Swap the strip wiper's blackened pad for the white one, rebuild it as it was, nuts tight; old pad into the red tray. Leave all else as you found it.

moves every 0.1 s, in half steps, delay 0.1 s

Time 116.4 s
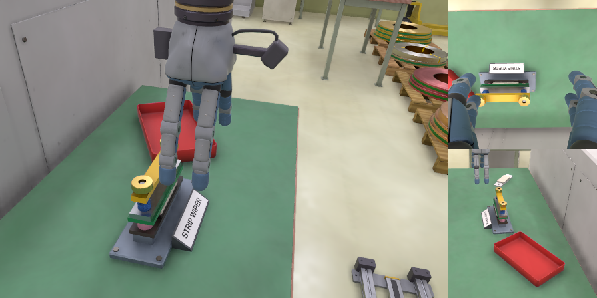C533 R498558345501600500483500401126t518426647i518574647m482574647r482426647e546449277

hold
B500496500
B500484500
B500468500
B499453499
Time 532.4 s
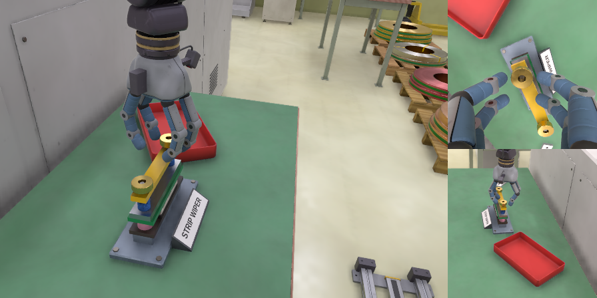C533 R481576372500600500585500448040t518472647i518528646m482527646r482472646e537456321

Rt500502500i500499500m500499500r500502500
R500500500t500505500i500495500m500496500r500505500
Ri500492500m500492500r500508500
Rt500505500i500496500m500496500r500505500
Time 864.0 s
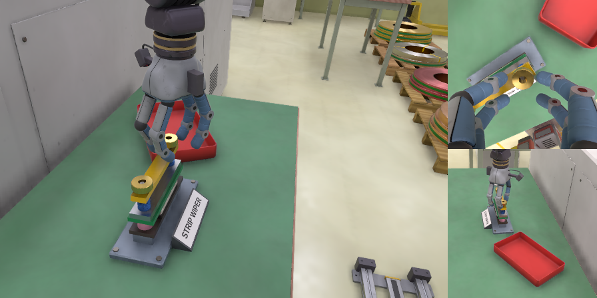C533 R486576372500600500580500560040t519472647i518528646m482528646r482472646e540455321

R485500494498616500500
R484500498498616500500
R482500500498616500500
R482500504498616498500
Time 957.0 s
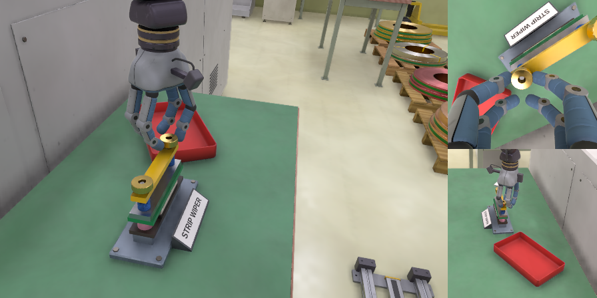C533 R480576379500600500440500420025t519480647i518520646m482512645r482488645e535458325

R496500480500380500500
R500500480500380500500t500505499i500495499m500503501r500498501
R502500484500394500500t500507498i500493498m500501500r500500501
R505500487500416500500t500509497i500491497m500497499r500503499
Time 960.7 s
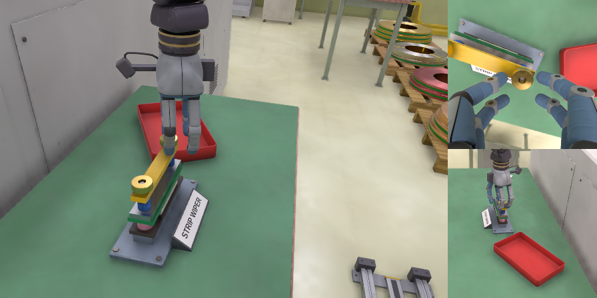C533 R488576377500600501479499598035t519475646i518526646m482525646r482474646e540455323

Ri500495500m500496500r500504500
Rt500504500i500495500m500496500r500504500
Rr500502500
Rt500501500i500499500m500501500r500501500
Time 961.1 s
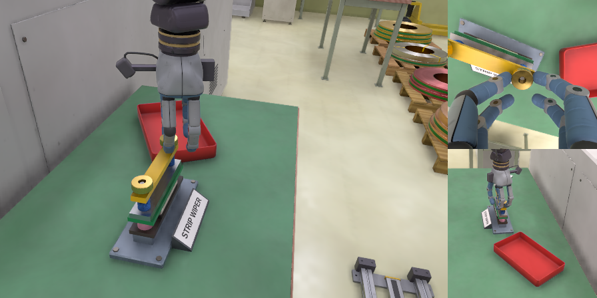C533 R488576377500600501479499598027t519479647i518522647m482521646r482480646e540455323

Rt500504498i500493497m500495498r500506498
Rt500509497i500486495m500489496r500512496
Rt500512496i500483494m500485495r500515495
R500500500500496500500r500511496
R500500502500486500500t500512496i500482494m500493498r500507497
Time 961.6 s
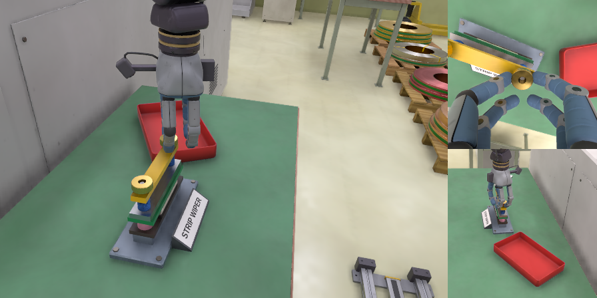C533 R488576377500600501479499598024t519480646i518521646m482509642r482492642e540455323

R498500504500468500500
R497498506500448500500i500483494r500502499
R495498509500428500500t499511497i500484495m500499500r500502500
R493500513500410500500t499510497i500485495r500501500
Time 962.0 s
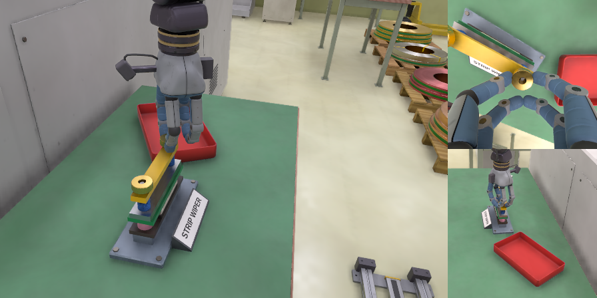C533 R487576378500600500454500589023t520481646i518520646m482507642r482494642e539456324

R491500513500396500500t499509497i500486496m500501501r500499501
R487500510502392500500t499507497i500489497m500503501r500497501
R485500508502392500500t499506498i500491498m500505502r500495502
R485500508502392500500t498504498i500493498m500506502r500494502
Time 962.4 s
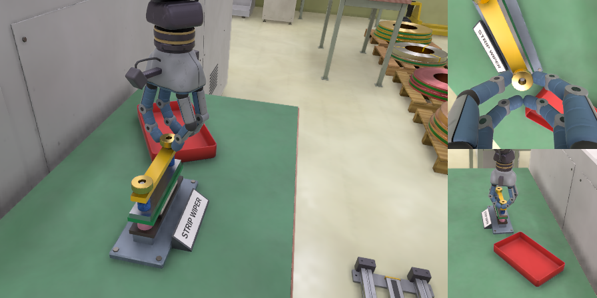C533 R485576379500600500407500538024t520480647i518520646m482509643r482492643e538457325

R484500502500392500500t499505499i501494499m500506502
R484498498502392502500t499507498i501491497m500501500r500499500
R483500496502392502500t500510497i501488497m500496499r500504499
R485500492502392500500i501487496m500494498r500505498
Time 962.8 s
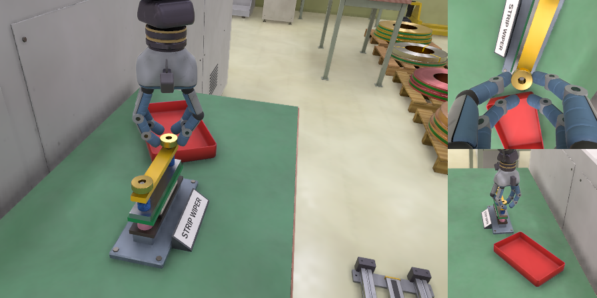C533 R482576380500600500407500464025t519479647i518520647m482514645r482488644e536458325

R485500492500392500500t499511496r500506498
R488500487500392500500t499509497i501490497m500500499r500501500
R490500487500392500500t499508497i501491497m500502501r500498501
R492498485502392502500i501492497m500504501r500496501
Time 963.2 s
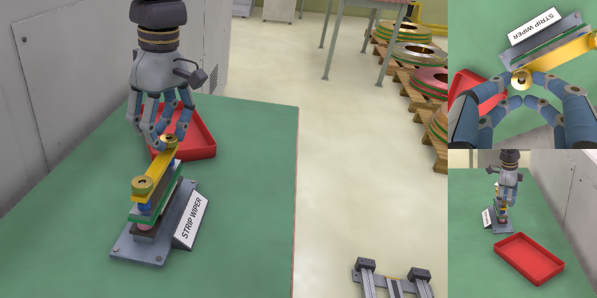C533 R480576378500600500456500410024t519480647i518520647m482509643r482493643e535458325

R498500482502392502500t499506498i501493498r500496501
R500500482502392502500t499507498i501492498
R500500484500402500500t499510496i501489496m500498499r500502499
R505500487500420500500t500512496i501487495m500495498r500506498
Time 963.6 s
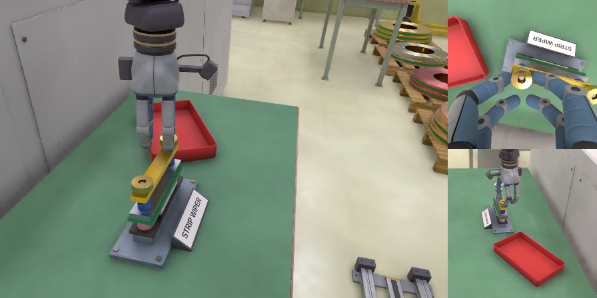C533 R479576375500600500529501404025t519479647i518520647m482513644r482489644e536457323

R505500491500446500500i501485495m500494498
R502500496500474500500t500513496i501485495m500494498r500506498
R500500498500492500500i501486495m500497499r500503499
R500500500t499511496i501487496m500499500r500501500
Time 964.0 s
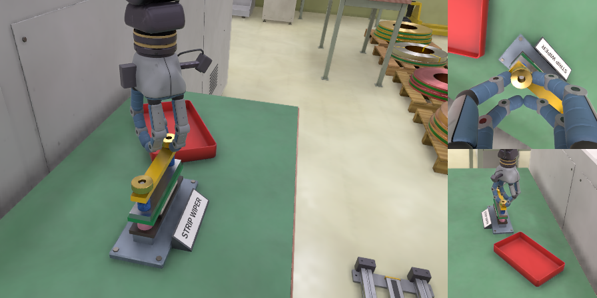C533 R480576373500600500558500418024t519480647i518519646m482508642r482494642e536457322

Rt499509497i501489497m500502501r500498501
R500500500500504500500t499505498i500494498m500501500r500499500
R500500500500508500500t501500500i500499500m500499500r500501500
R498500502500520500500t501500500i500501500m500500499r500500499
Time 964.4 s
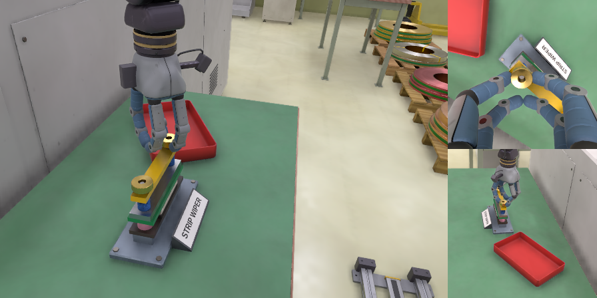C533 R480576373500600500556500417025t519479647i518520646m482509643r482493643e536457322

R496500504500534500500t501500500
R497500508500560500500t500500499i500501500m500501500r500499500
R498500514498588500500t499499499i500501499m500502500r500498500
R500500516498608500500t499496500i500505500m500506501r500494501
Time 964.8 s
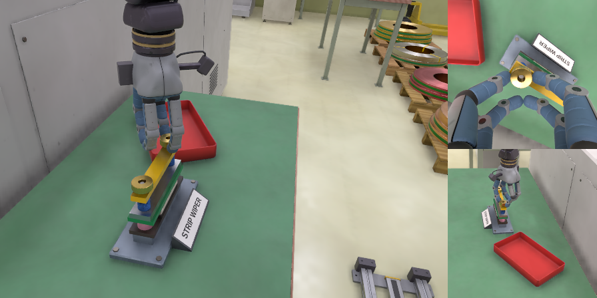C533 R479576374500600500528501404029t520477647i518521647m482509642r482493642e536457323

R500500518498614498500t499492500i500508500m500514503r500484503
R504500518500616498500t499494500m500515503r500483503
R508502517500616500500t500498500i500503500m500513503r500486503
R512500513500616500500t500501500m500508502r500492502
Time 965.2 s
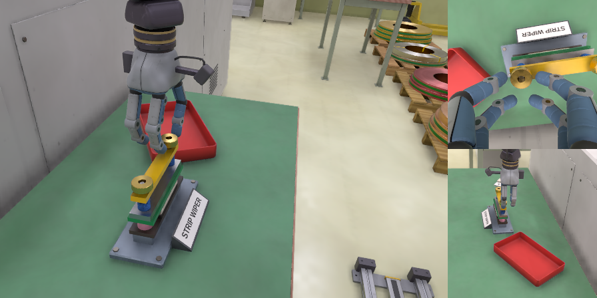C533 R479576378500600500451500413042t519470647i518528647m482522645r482479645e535458325

R513500511498616500500r500496501
R515500508498616500500
R517500506498616500500r500498500
R518500502500616500500m500501500
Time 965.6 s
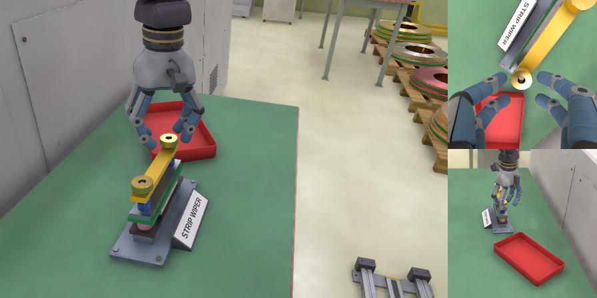C533 R482576380500600500403500476041t519472647i518528647m482527646r482473646e537458326

R518500498500616500500
R515500494498616500500
R515500492498616500500
R513500488498616498500
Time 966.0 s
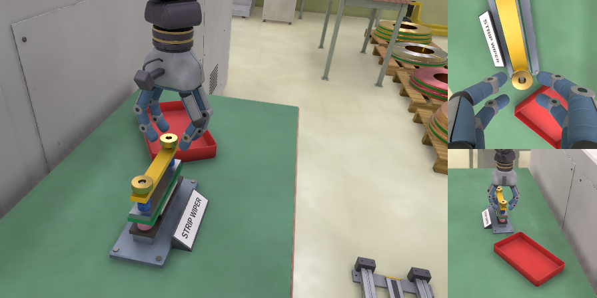C533 R486576379500600500416500554041t519472647i518528647m482528646r482472646e539457325

R510500485500616498500
R506502483500616500500
R504500483500616500500
R500500484498616500500
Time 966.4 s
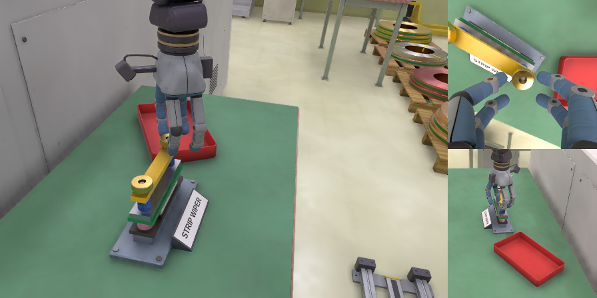C533 R488576377500600501481499598041t519472647i518528647m482528646r482472646e540455323

R498500482498616500500
R494500483498616500500
R490500485500616500500
R486500487500616500500
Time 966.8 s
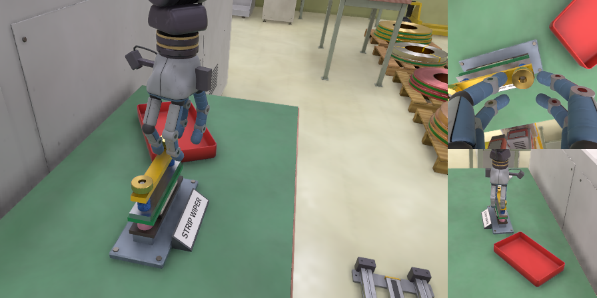C533 R487576373500600500558500581041t519472647i518528647m482528646r482472646e540455321

R485500490498616500500
R483500494498616500500
R484500498498616500500
R484500500500616498500
